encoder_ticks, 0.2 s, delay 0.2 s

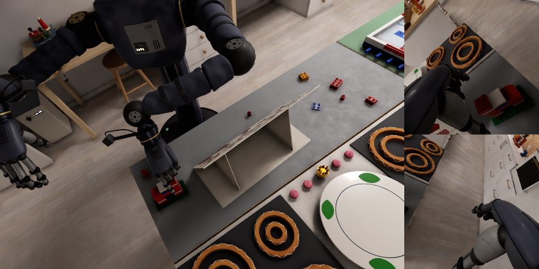R joints 84 44 -53 93 -112 91 -154, 610 -226 334, 0 0 -100, 97 25 0, 96, tips 15 -12 123, 21 106 124, 4 106 125, -13 107 122, -28 104 102. L joints 93 19 -99 92 56 -87 100, 602 48 152, 1 -2 -100, -92 -40 0, 71, tips 15 12 123, 15 -105 124, 6 -44 75, -10 -40 66, -21 -39 59. Torso joints 673. Base. Camera 893 267 796, -55 -12 -83, 4 98 -17
3009,2546,1445,3101,777,3081,297,96,15,-12,123,21,106,124,4,106,125,-13,107,122,-28,104,102,3108,2259,925,3091,2684,1061,3188,71,15,12,123,15,-105,124,6,-44,75,-10,-40,66,-21,-39,59,673,0,0,2048

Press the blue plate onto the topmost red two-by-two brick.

3010,2545,1445,3102,777,3082,298,96,15,-12,123,21,106,124,4,106,125,-13,107,122,-28,104,102,3160,2327,932,3174,2716,1068,3141,51,15,-4,124,15,-91,126,6,-43,75,-10,-40,66,-21,-39,59,672,0,0,2048
